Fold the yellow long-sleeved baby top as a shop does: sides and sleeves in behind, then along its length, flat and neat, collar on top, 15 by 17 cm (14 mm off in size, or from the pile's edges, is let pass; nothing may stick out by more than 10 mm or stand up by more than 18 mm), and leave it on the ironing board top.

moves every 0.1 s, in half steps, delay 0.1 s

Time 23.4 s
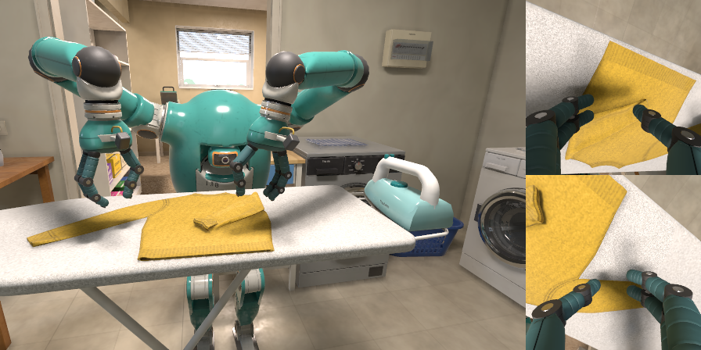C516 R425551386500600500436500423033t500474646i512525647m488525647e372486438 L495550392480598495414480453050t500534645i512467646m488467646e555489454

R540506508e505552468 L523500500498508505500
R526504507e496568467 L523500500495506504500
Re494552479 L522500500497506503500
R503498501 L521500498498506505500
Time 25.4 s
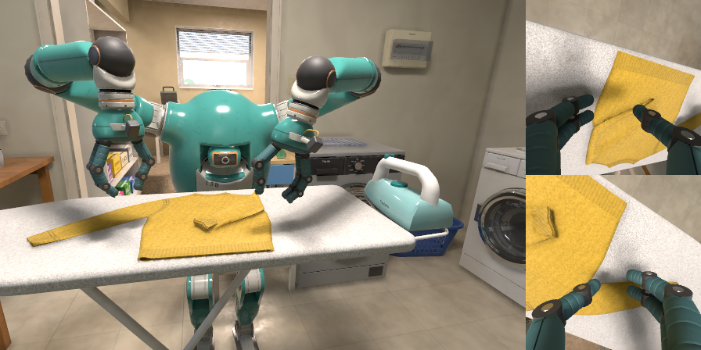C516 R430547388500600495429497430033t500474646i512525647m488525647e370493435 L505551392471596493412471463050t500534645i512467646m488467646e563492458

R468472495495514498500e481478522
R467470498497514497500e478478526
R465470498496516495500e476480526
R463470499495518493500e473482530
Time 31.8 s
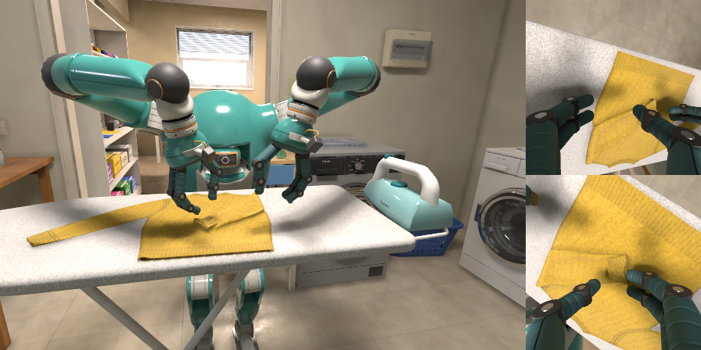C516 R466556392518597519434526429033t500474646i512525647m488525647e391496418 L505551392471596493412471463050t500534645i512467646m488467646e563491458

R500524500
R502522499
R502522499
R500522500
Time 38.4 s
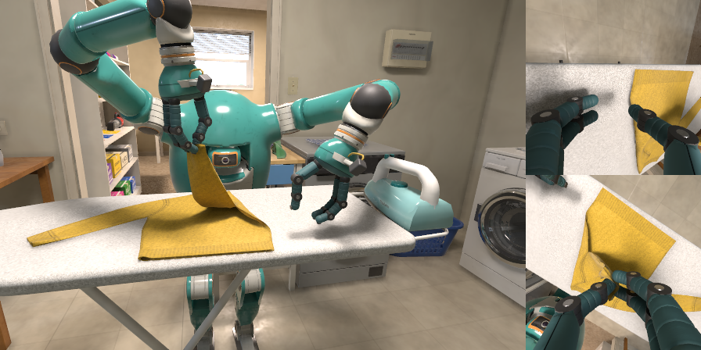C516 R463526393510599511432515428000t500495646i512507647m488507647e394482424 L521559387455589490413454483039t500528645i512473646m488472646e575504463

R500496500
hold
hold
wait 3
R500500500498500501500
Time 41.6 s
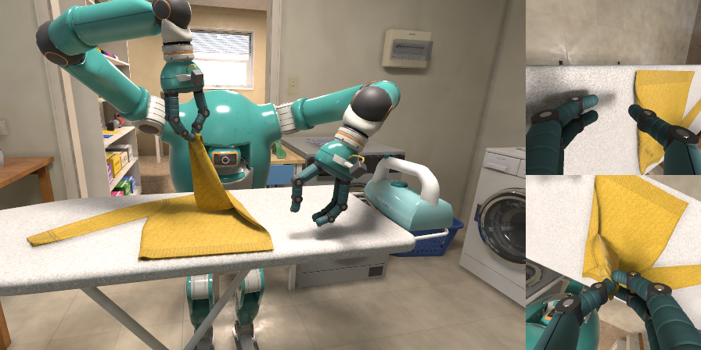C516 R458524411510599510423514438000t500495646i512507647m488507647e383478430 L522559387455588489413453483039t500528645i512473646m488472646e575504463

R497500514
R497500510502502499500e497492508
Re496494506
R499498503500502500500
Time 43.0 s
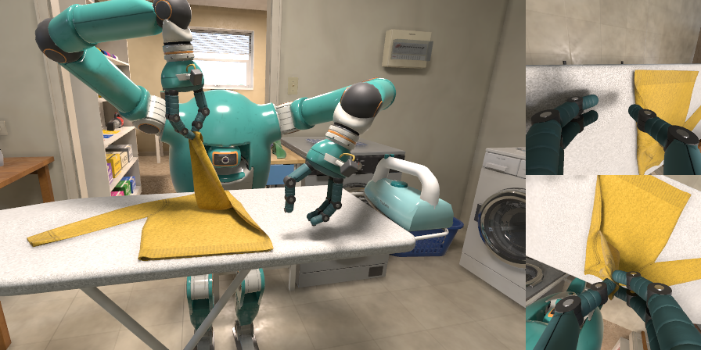C516 R457523414510599510422514439000t500495646i512507647m488507647e382476431 L518559386460591491410459484039t500528645i512473646m488472646e571502460

L465500492504500483500
L465500492504500483500e451480474
L465500492504502483500
R500500500 L467500493502502484500
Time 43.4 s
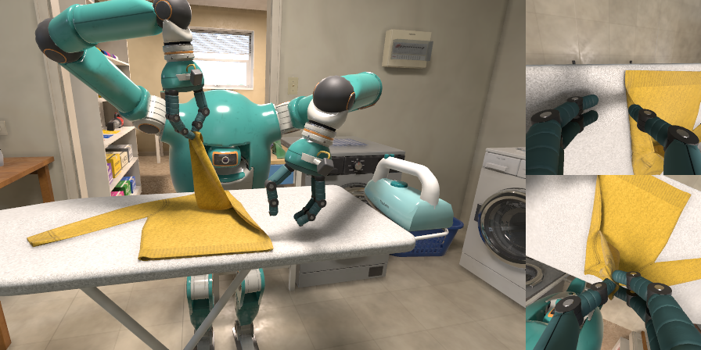C516 R457523414510599510422514439000t500495646i512507647m488507647e382476431 L510559384471595494406470483039t500528645i512473646m488472646e562499454

L470500494502500484500
L474502495503500486500
L476502494503500486500
L479506495503500486500
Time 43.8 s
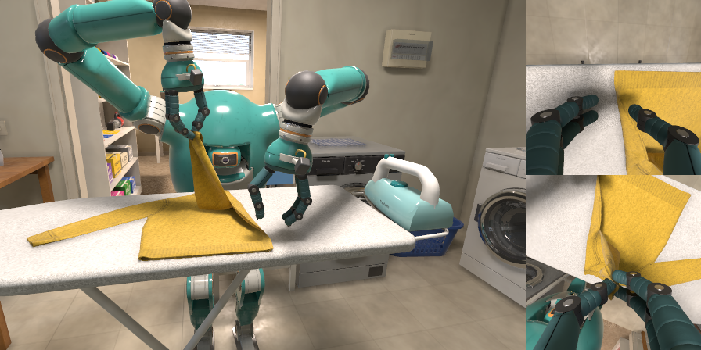C516 R457523414510599510422514439000t500495646i512507647m488507647e382477431 L504559383482598497403482483039t500528645i512473646m488472646e552497450

L481512496502500484500
L486516497501500487500
L489518498501500491500
L493516498500500496500
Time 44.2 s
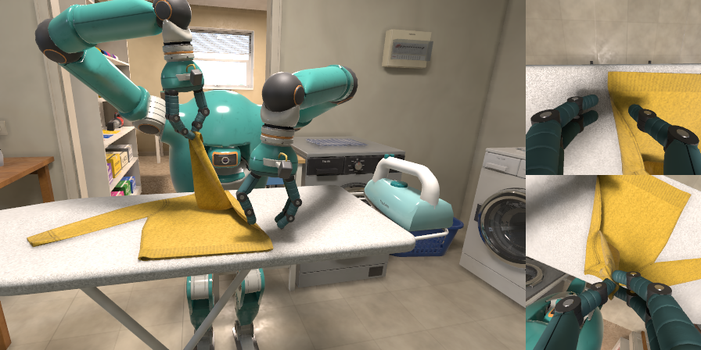C516 R457523414510599510422514439000t500495646i512507647m488507647e382477431 L500562382492600499402492483039t500528645i512473646m488472646e544497446

L497516499501500497500
L500516500
L500516500
L500514500
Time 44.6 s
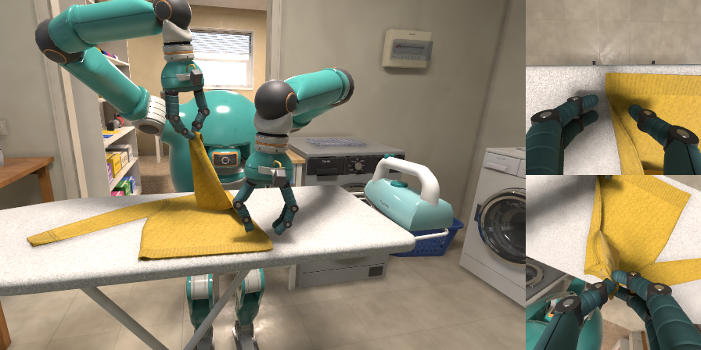C516 R457523414510599510422514439000t500495646i512507647m488507647e382477431 L500565382495600499402495483039t500528645i512473646m488472646e542498445

L500512500
L500510500
L500508500
hold
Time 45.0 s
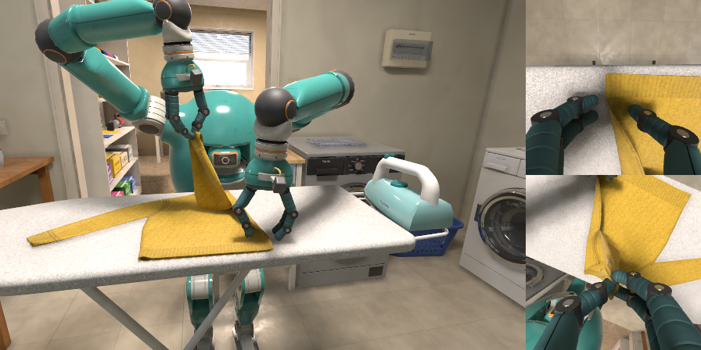C516 R457523414510599510422514439000t500495646i512507647m488507647e382477431 L500567382495600499402495483039t500528645i512473646m488472646e543499445

L500502500
hold
hold
L498500501t500496500i500505500m500505500
L497502499
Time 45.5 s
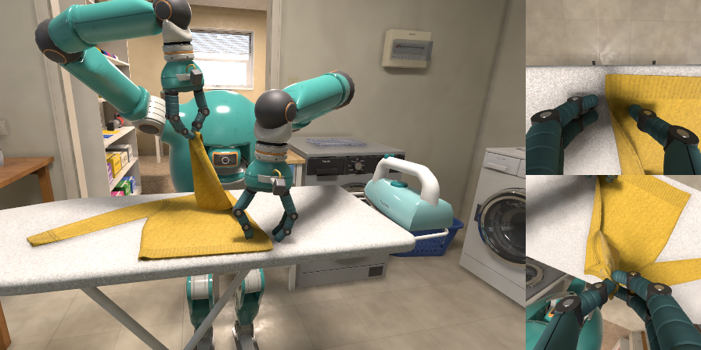C516 R457523414510599510422514439000t500495646i512507647m488507647e382477431 L500568382495600499402495483039t500528645i512473646m488473646e543500445

L497502499t500496500i500505500
L497502499t500496500i500505500m500504500
L496502501t500496500i500505500m500504500
Lt500496500i500505500m500504500
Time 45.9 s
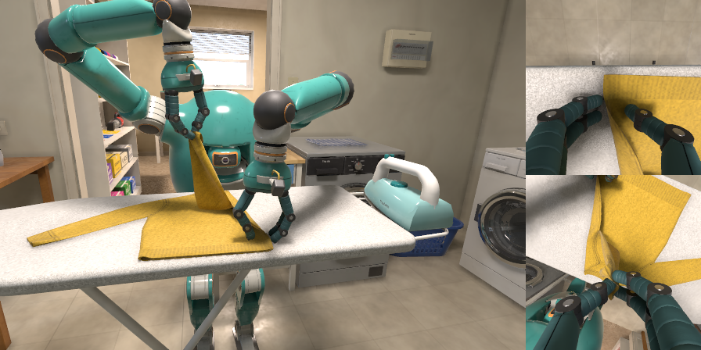C516 R457523414510599510422514439000t500495646i512507647m488507647e382477431 L499569382495600499402495483027t500523645i512479646m488478646e542500445

L497500499t500496500i500505500m500504500
Lt500496500i500505500m500504500
L497500499t500496500i500505500m500504500
L498500501t500496500i500505500m500504500
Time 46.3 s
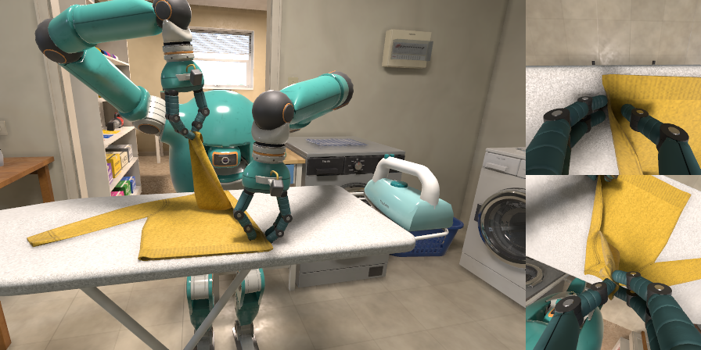C516 R457523414510599510422514439000t500495646i512507647m488507647e382477431 L499569382495600499402495483017t500518645i512485646m488483646e542500444

L498500501t500496500i500505500m500504500
L498500501t500496500i500505500m500504500
L497500499t500496500i500505500m500504500
L497500499t500496500i500505500m500504500
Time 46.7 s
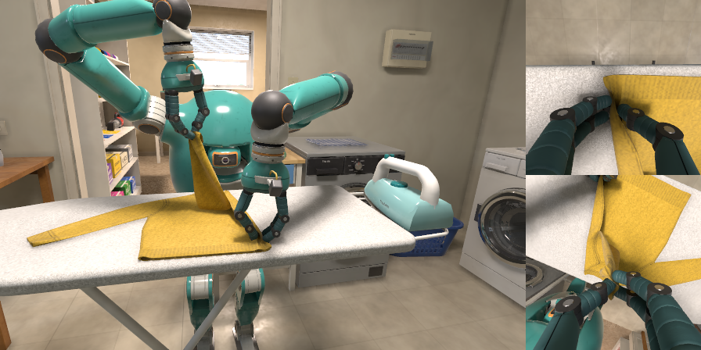C516 R457523414510599510422514439000t500495646i512507647m488507647e382477431 L498569382495600499402495483007t500513645i512490647m488488646e542500444

Lt500496500i500505500m500505500
L498500501t500496500i500505500m500505500
Lt500496500i500505500m500505500
Lt500495500i500505500m500505500
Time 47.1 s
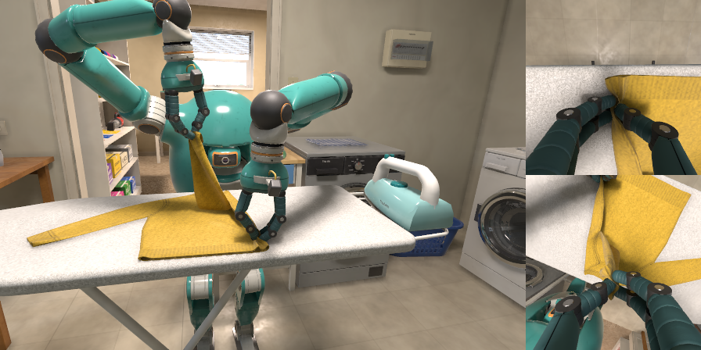C516 R457523414510599510422514439000t500495646i512507647m488507647e382477431 L498569382495600499402495483000t500510646i512495647m488492647e541500444

Lt500494500m500505500
L500500500t500499499m500506499
Lt500491496i500509496m500507497
Lt500480489i500517491m500515492
Lt500471483i500523486m500521488
Lt500470482i500524486m500522487
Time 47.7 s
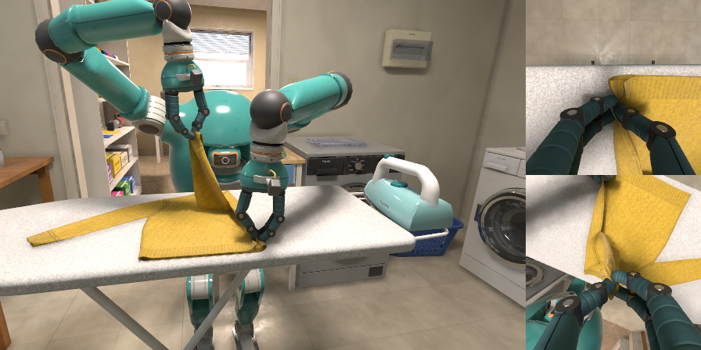C516 R457523414510599510422514439000t500495646i512507647m488507647e382477431 L498569382495600499402495483000t500508646i512498647m488495647e541500444

hold
Lt500472483
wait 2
R506498498499502498500 L500498500499500503500
R510494498 L500496500500500504500
R514492497499504496500 L500496500498500507500
R516490496498506494500 L500494500499500509500
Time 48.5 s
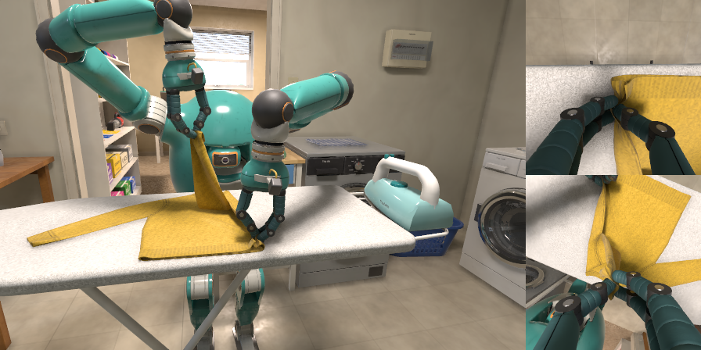C516 R459522414511599510421514440000t500495646i512507647m488507647e383476431 L497568382493600499402493483000t500507646i512498647m488495647e542500444

R516490496498506494500 L500494500497500510500
R516490498498506494500 L499494498497500510500
R518490497498506494500 L499494498498500511500
R519490495498508494500 L499492498498500511500
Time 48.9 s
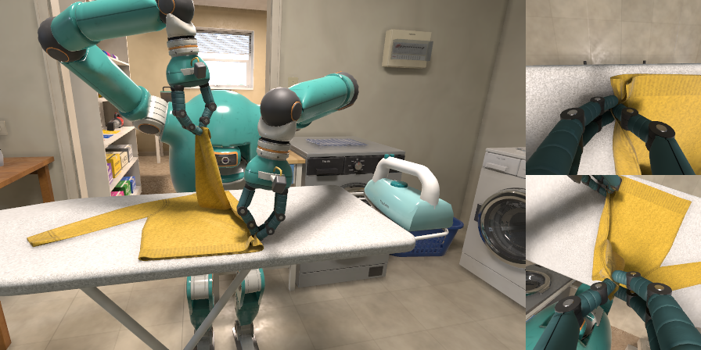C516 R462520413515599508419517444000t500495646i512507647m488507647e384476431 L497567382486599497402485484000t500507646i512498647m488495647e546500446

R521490494498508494500 L500492500498500511500
R521488494498506494500 L498494501498500511500
R521488494500506494500e512506491 L500494500499500513500
R523490493500508494500e511510489 L500494500499500513500
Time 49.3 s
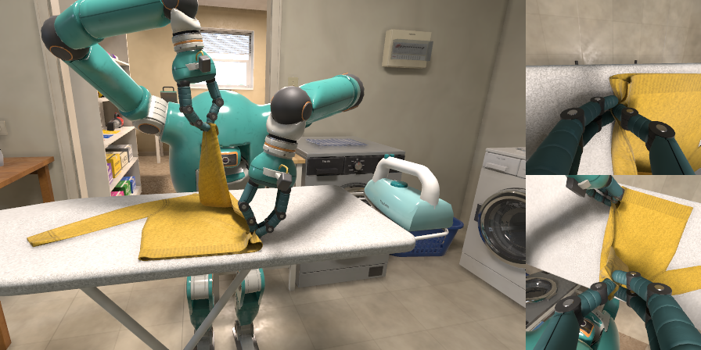C516 R467518412520598505417520448000t500495646i512507647m488507647e386475431 L497565381477597496404477484000t500507646i512498647m488495647e550501447

R523494493500508494500 L500494500499500513500
R523492493500506494500 L498494501499500513500
R523492493502506493500 L497494499499500513500
R525494493502504493500 L500496500498500511500e516502507
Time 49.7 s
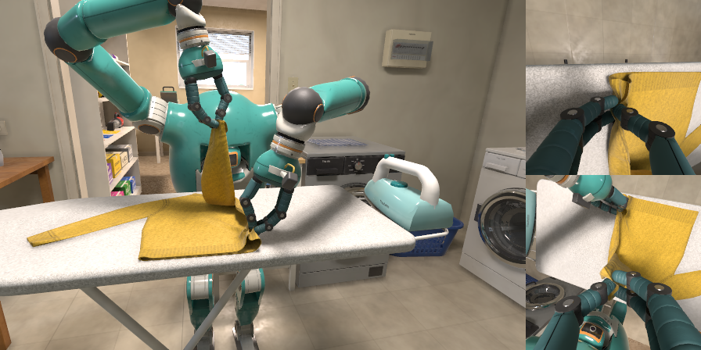C516 R472516410524597505415524452000t500495646i512507647m488507647e388476429 L496564381467594495407467484000t500507646i512498647m488495647e554503448

R524496491502504493500 L500498500498500511500
R524498491502504493500 L500496500496500512500
R524498491502506493500 L500498500499500513500
R522496491502504493500 L499496498499500513500
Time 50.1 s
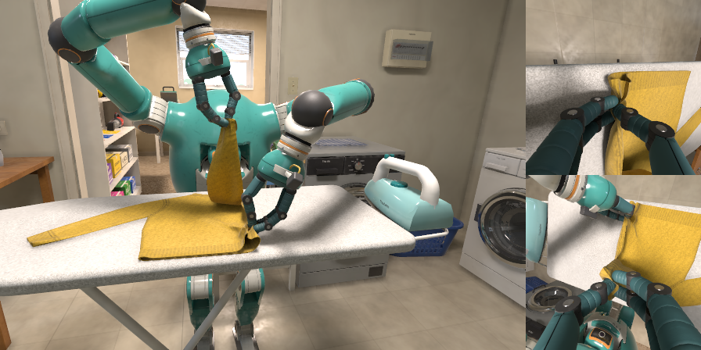C516 R477515408530595505415529455000t500495646i512507647m488507647e391476428 L496563381459591493410459485000t500507646i512498647m488495647e557504450

R522496491502504493500 L500498500498500511500
R522498491502504495500 L500496500498500511500
R522498491502504495500 L500496500498500511500
R522498489502504495500 L500498500497500510500
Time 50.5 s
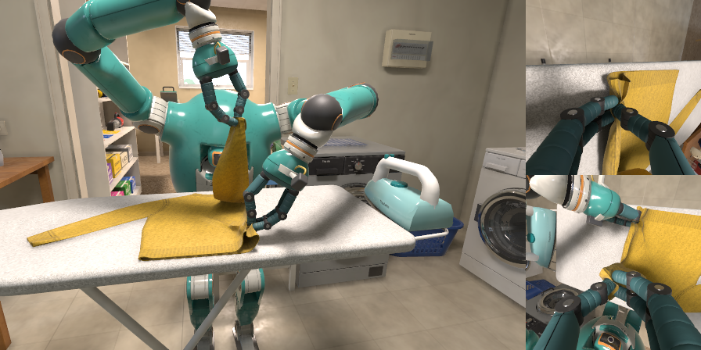C516 R482514407534594506415533458000t500495646i512506647m488507647e394477427 L496562381451587492414450485000t500507646i512498647m488495647e561506451

R520498490502502493500 L500500500499500509500
R520498490502502493500 L500498500499500509500
R519498493502502495500 L500498500499500509500
R519498493502502495500 L500498500499500509500
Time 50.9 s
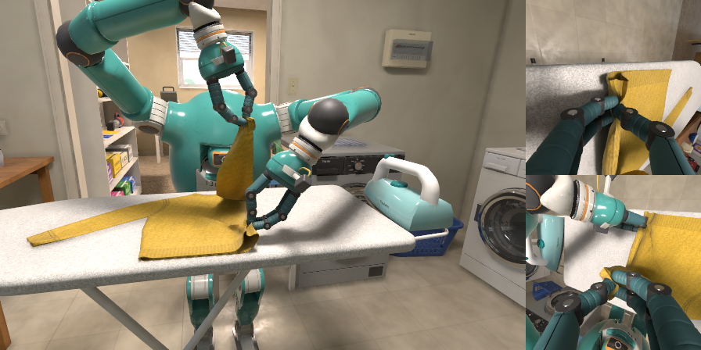C516 R487514404538592506416537461000t500495646i512506647m488507647e397478426 L495562381445583491418445486000t500507646i512498647m488495647e563508452

R516500492 L500500500498500507500
R514500492501502497500 L500500500498500507500
R512500493501502497500 L500500500498500507500
R510500494500502496500
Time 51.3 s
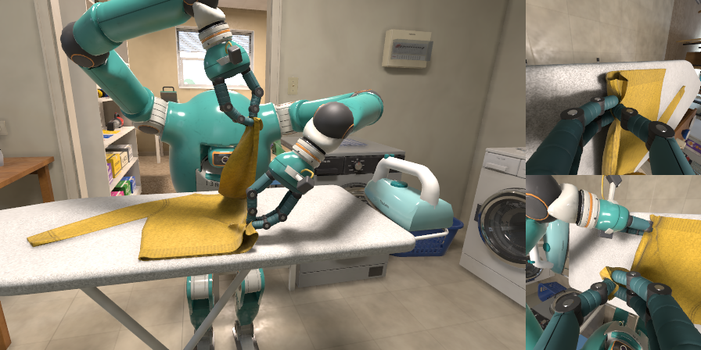C516 R490514403540591507416540462000t500495646i512506647m488507647e399479425 L495562381441580490421440487000t500507646i512498647m488495647e565510453

R507500495 L500500500499500503500
hold
hold
hold
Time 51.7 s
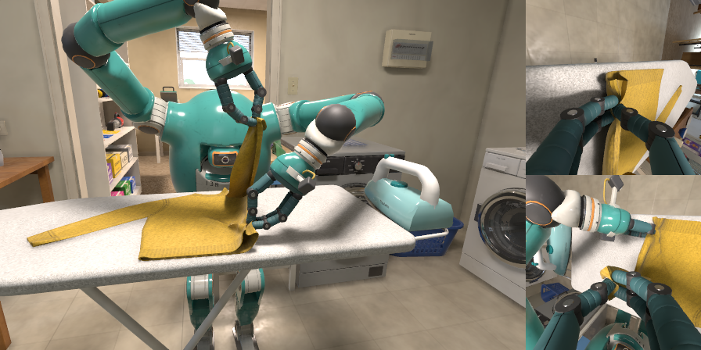C516 R492514402542591507417541463000t500495646i512506647m488507647e400479425 L495562381439579489422439487000t500507646i512498647m488495647e566511453

hold
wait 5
R502500499 L500500500501500502500
R505500496502500499500
R507502495 L502500499500500504500
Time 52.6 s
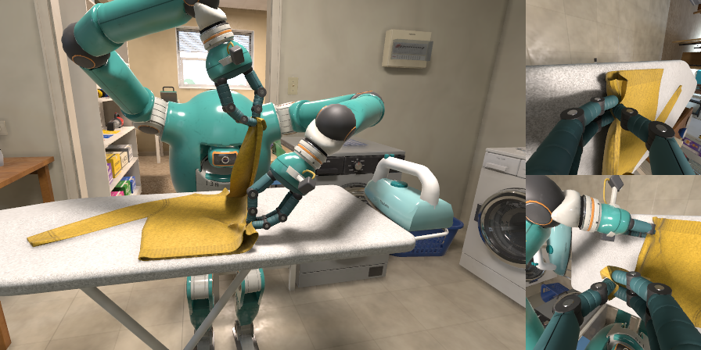C516 R492514402542591507417541463000t500495646i512506647m488507647e400479425 L495562381439579490422438487000t500507646i512498647m488495647e566511453

R507502495501502497500 L502500499500500506500
R509502496500504496500 L503502501500500506500
R509502495502504495500 L503502501498500505500
R510504494503502497500 L502502499498500505500
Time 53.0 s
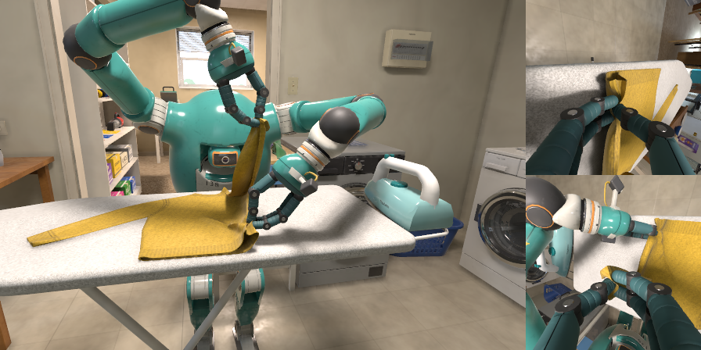C516 R493514401544590507417543464000t500495646i512506647m488507647e401480424 L495562381436576490425435487000t500507646i512498647m488495647e567513454

R512504493503502497500 L502500499498500507500
R512506493503504497500 L502500499499500509500
R510506494503504497500 L503500501499500509500
R511506496502504495500 L503502501498500507500
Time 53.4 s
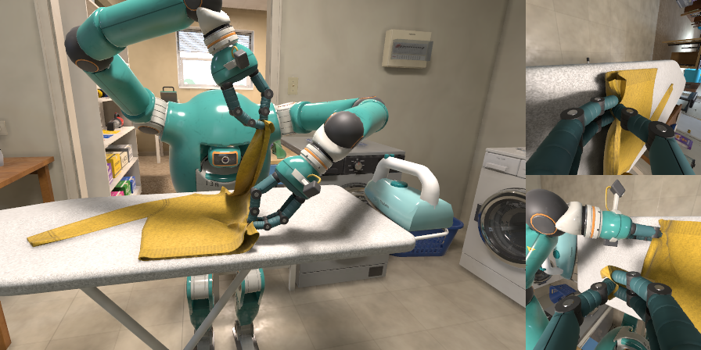C516 R496515400546588508418546467000t500495646i512506647m488507647e402481423 L496562381433573489428432488000t500507646i512498647m488495647e569515455

R513506495502506495500 L503500501498500507500
R513506495503506497500 L503502501498500507500
R515506494503504497500 L502502499499500509500
R515508494503504497500 L502500499499500509500
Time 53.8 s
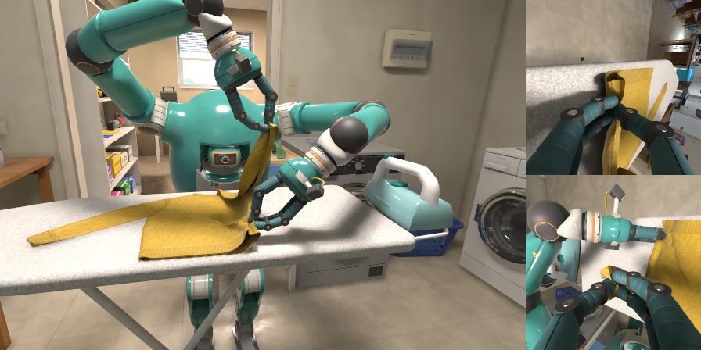C516 R498516399549587508418549471000t500495646i512506647m488506647e403482423 L496562381429569488432428489000t500507645i512498647m488495647e571517456

R513510495505506496500 L502500499498500507500
R513512495505506496500 L503500501498500507500
R513512495503506497500 L503502501500500506500
R513512495503506497500 L503502501500500506500
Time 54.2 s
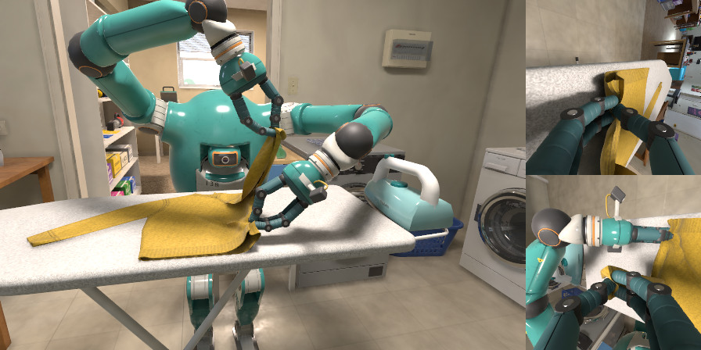C516 R502518398552585509418552476000t500495646i512506647m488506647e405484422 L496562381425565487436424489000t500507645i512498647m488495647e572520457

R512512498503506497500 L500500500498500507500
R512512498503506497500 L500500500
R510510498504504499500 L502502499500500504500
R510510498504504499500 L502502499500500504500
